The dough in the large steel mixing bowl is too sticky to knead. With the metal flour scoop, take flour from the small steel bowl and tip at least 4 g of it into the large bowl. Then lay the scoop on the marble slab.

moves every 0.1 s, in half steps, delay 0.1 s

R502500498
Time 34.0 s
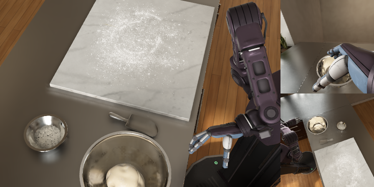C554 R554710348465568436408488537081t513490603i518589604m503590605r489590602l476588586e578658427

Rt500499500i500502500
Rt500493497i500508496m500505498r500502499
Rt498486492i500515491m500512493r500508496l499504497
Rt499483489i500518488m500516490r500515490l499508494
Rt498486489i500515489m500516489r500516489l498515487
Ri500512490m500511491l498516485
Rt499496496i500508492r500508494
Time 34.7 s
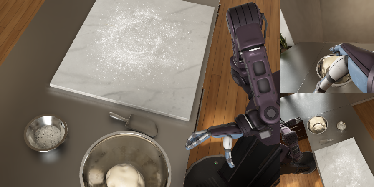C554 R554710348465568436408488537081t511473593i518604597m503605596r489603594l476594581e578658427

Rt501498498i500506493
Rt502499499
Rr500501499
Ri500499499
R502500498498500498500i500498501
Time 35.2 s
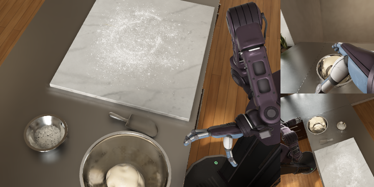C554 R554710348465568436408488537081t512469589i517612589m503611591r489611588l474605570e578658427

R505500497495498493500
R509498493492496487500e476508511
R511496493487496480500e464514515
R511494493481496473500e453518522
R513490492476496467500e444524527
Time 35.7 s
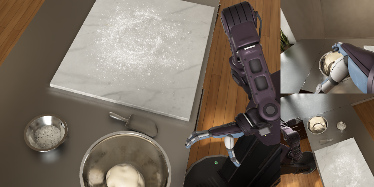C554 R556710347471567432407496535081t512469589i517610590m503611591r489611588l474605570e573659429

R513484494471496460500e437530534
R508474499468496455500e432540541
R501464504464498451500e427550549
R490456513459500446500e424562556
R477450523455504443500e427570565
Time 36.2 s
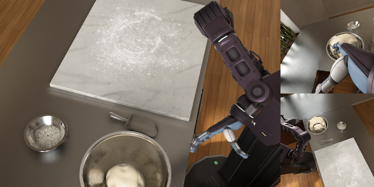C554 R559704346498551414414542527081t512469589i517610590m503611591r489611588l474605570e556668439

R463442537451508441500e432582571
R446436553448512438500e439592580
R428438571446516438500e452600588
R411442591446520440500e469604595
R400446614445526442500e488606603
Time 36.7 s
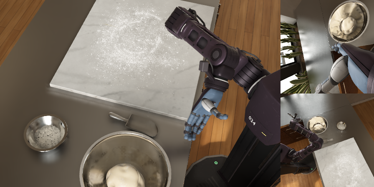C554 R547687358506504400453588501081t512469589i517610590m503611591r489611588l474605570e539691459

R395456635445532444500e510602608
R396464657444536448500e531596611
R405472677447540457500e555586614
R422476689451544463500e576570611
R445474696456548468500e595548606
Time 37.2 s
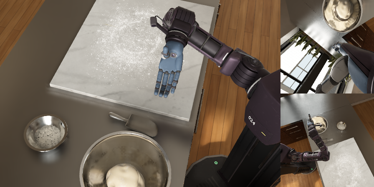C554 R517675397468461414494592461081t512469589i517610590m503611591r489611588l474605570e544717487

R478476681471546490500
R507498628500538518500e611510576
R507524541488518496500e586494548
R489540474452498453500e553482525
R474548452429490428500e535474513
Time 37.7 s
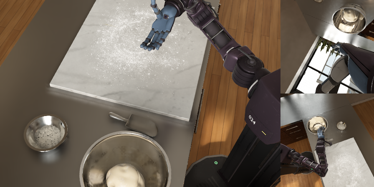C554 R510673436438448441486581443081t512469589i517610590m503611591r489611588l474605570e569723509

R473550460426492421500e529474510
R476552470426494421500e525468505
R477550477429496426500e520462501
R476548481433500430500e511462495
R476548483436502433500e506468497
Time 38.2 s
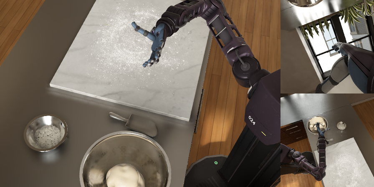C554 R503686428411470466529521407081t512469589i517610590m503611591r489611588l474605570e577714511

R477546489442502440500e503466492
R478544495447506444500
R482542496450506451500e498468488
R484540500455508458500e496474487
R486534502460510464500e495476489
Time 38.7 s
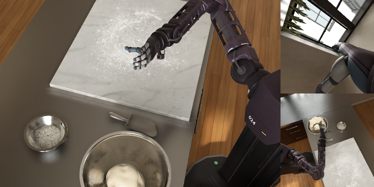C554 R497699427403504475521460411081t512469589i517610590m503611591r489611588l474605570e578704509

R488530502466510471500e493478489
R492526503473508478500e493482489
R494522501478506481500e495486491
R496514501484504486500e497490494
R498508500491504493500e497494495
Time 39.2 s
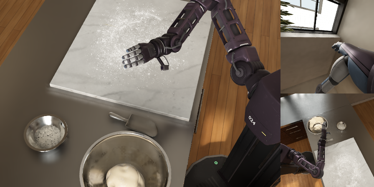C554 R493709428406526478497429430081t512469589i517610590m503611591r489611588l474605570e576698506

R498504498496502497500e496498497
hold
R500500498
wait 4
R503498494
hold
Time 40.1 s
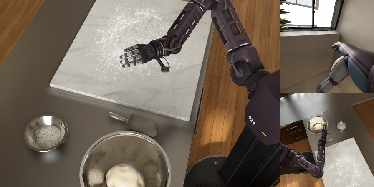C554 R493710429407528478494426433081t512469589i517610590m503611591r489611588l474605570e575697505

hold
hold
R501504496
R501514496e500516500
R500528498e502530500
R500540498e502544502
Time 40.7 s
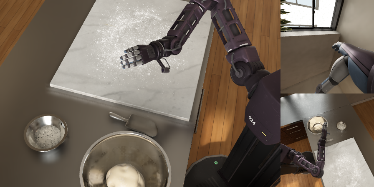C554 R493710428406528478494426433081t512469589i517610590m503611591r489611588l474605570e575698505

R500550498e497550504
R501550496e495550503
R501544496e498544502
R503540496e502542500
R503540496e502544500
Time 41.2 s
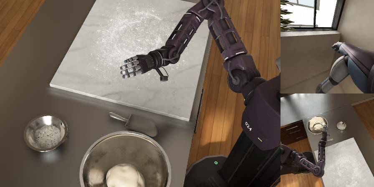C554 R493724428406528478494426433081t512469589i517610590m503611591r489611588l474605570e575710505

R500542498e502546500
R500544498e500546502
R500540498e500542500
R501536496e502540500
R501532496e504538499
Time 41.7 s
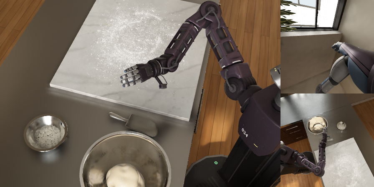C554 R493735429407528478494426433081t512469589i517610590m503611591r489611588l474605570e575722505

R500520498e504526499
Re504510501
hold
R503500496
hold
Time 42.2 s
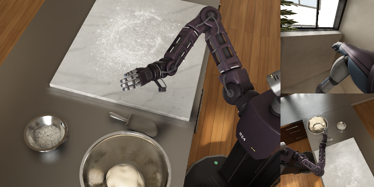C554 R493740429406528478494426433081t512469589i517610590m503611591r489611588l474605570e575727505

hold
R513500508490506486500t500505505i500490508m500489508r500489508l502491510
R526500516479512473500t500511509i500488509m500488509r500488509l502490511
R541498524471516460500i500488509m500488509r500488509l502491509
R548500531464520451500t500508505i500495503m500495503r500495503
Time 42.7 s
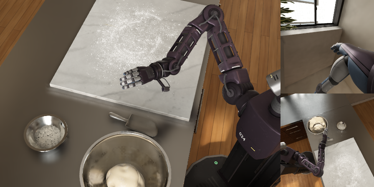C554 R495740430409535480484423439081t512473593i517603596m503603597r489603594l476599577e579723504

R550504533461520446500t500505503i500497502m500497502r500497502e583440483
R548506533461520446500t500502502i500498501e583452481
R546510532463520445500t501508503i500490504m500494502e581470487
R544516530465516445500t500497498i500500501m500499500e574478488
R537518525468512451500t500505501i501500500e559478484
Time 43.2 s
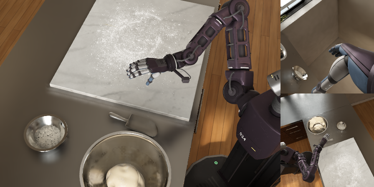C554 R509742440430568476438427473081t512483600i517594601m503596601r489597598l476595581e600711501

R528518520473510458500t500519504i500494501m500497500e545478480
R522518517479508463500t500499500i500502499m500501500e532488486
R518524513481506465500t500494498e517498496
R513530508480502467500i500506498m500503500e502500500
R507532505482500469500e494498499
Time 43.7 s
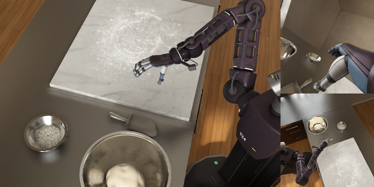C554 R517748445457582463412452495081t513487602i518594601m503595601r489597598l476595581e611707498

R504534503484496470500e481518518
R497546492486480470500e448588570
R493562475490460470500e411646593
R487568462494442473500e388654570
R484564453497434477500
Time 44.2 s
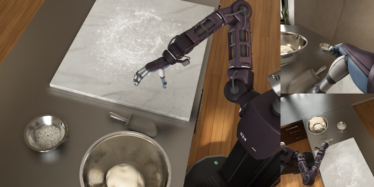C554 R519760444488584447404477487081t512482600i518596600m503597601r489597598l476595581e600724510

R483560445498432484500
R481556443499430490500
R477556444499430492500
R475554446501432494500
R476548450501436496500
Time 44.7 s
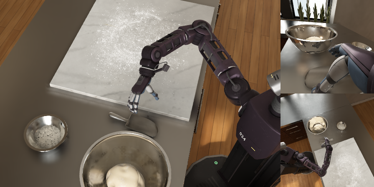C554 R516774433529582451423489437081t512482600i518596600m503597601r489597598l476595581e569752509

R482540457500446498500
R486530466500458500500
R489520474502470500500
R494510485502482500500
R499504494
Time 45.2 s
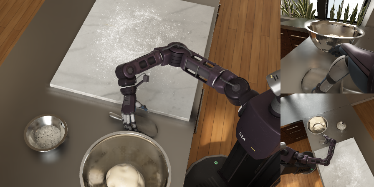C554 R510785422553581473465491407081t512482600i518596600m503597601r489597598l476595581e547767493

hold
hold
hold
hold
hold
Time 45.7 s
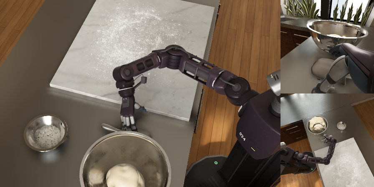C554 R510786421553581475468491406081t512482600i518596600m503597601r489597598l476595581e546767491

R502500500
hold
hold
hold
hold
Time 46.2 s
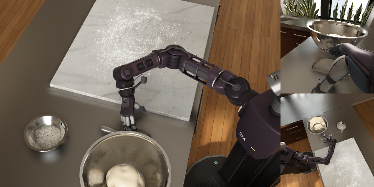C554 R510786422553581475468491406081t512482600i518596600m503597601r489597598l476595581e546767491

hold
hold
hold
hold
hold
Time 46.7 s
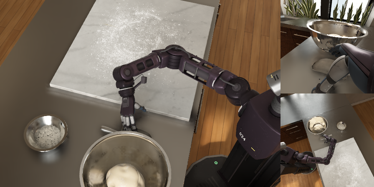C554 R510786422553581475468491406081t512482600i518596600m503597601r489597598l476595581e546767491

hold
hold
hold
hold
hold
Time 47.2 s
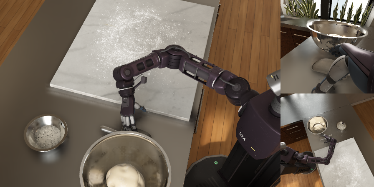C554 R510786422553581475468491406081t512482600i518596600m503597601r489597598l476595581e546767491

hold
hold
R483502494504500501500t500503502i500496502m500497502r500496502l500497502e484492484
R461504487508498499500t500505503i500495503m500495503r500495503l500496503e470470468
R446508481510498499500t500504502i500499501m500499500l500496503e460454454
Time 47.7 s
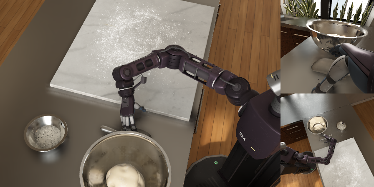C554 R510786422553581475468492406081t512482600i518596600m503597601r489597598l476595581e545767490

R442514478514498500500t500515504i500494502m500496501
R447524477520498499500t500502501i500499501m500499501
R457534478524496499500t500499500
R478536483518498500500i500501500e480462453
R502536488e494484485
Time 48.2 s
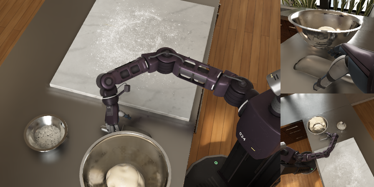C554 R494792416555583489471507405081t512490603i518592603m503592604r489592601l477590584e534755474

R517534490e501506506
R521530491502500502500e504512513
R519522491e506508513
R517514494e505504511
R510508497
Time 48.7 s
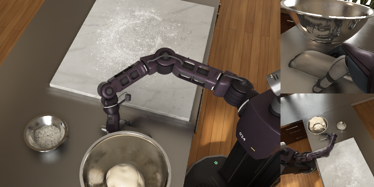C554 R497800414555583492471510405081t512488603i518591603m503592604r489592601l477590584e534754473

hold
R504500499
hold
Rt500506502i500495502m500495501r500495501l500496503
Rt500513502i500488502m500487501r500487501l500491505
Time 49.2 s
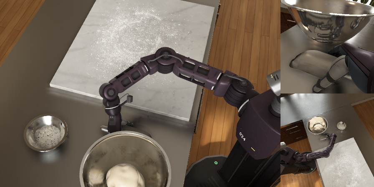C554 R498801413554584492471510405081t512488603i518591603m503592604r490592601l477590584e535754474

Rr500488501l500491505
Rt500498499i500488500m500488500r499487501l500493503
Rt500492498i500503500m500488500r499487500
Ri500504500m500488500r499487500l500492503
Rt501511502i500495500m500501500r500495500l500494502
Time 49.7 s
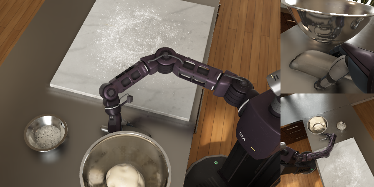C554 R498801413554584492471510405071t512495604i517579605m503578605r490579602l477580589e535754474

Rt501531502i500482500m500499500
Rt502547497i500474499m500495499r500502500
Rt503548492i499474498m500490498
Rt503545491i499470497m500487498r500493500l500499500
Rr500492500l500498500
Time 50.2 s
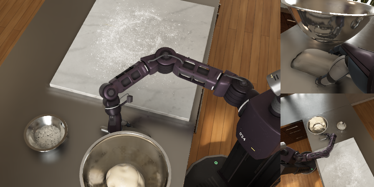C554 R498801413555583492471511405061t512503605i518578605m503574605r490572602l477574592e535754474

Rt503542491i499469497m501486498
Rr500492499
hold
hold
hold
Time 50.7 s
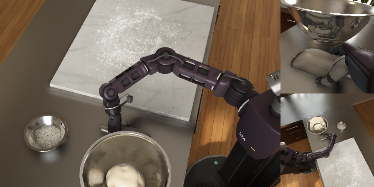C554 R498801413555583492471510405060t513503604i517577605m503573605r489570602l477572592e535754474

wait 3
R507484507
R508466513
R497446522500504502500t503543491r501495500
R478432529499510506500
R455430534498520514500
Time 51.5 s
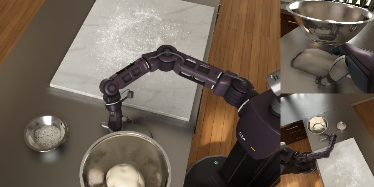C554 R498797415554584492470510405060t513503604i517577605m503573605r489569602l477572592e536753477

R437432536499530522500r500493499
R426434536500536528500e509472509
R425436534502540531500e513470510
R425438532506542533500r501495500
R425440530507544535500
